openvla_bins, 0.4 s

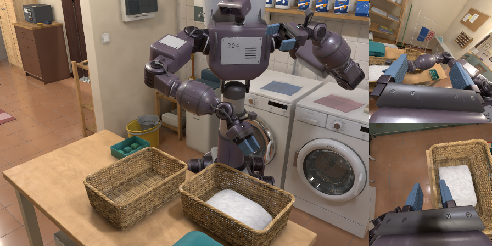R 248 98 1270, 52 83 -21, -66 23 -72, 38. L 342 -318 1270, -93 22 -29, -36 -69 63, 94. Camera 1738, -1 -90 -44

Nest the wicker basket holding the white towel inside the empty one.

135 180 135 138 125 139 141 128 128 128 128 128 128 255
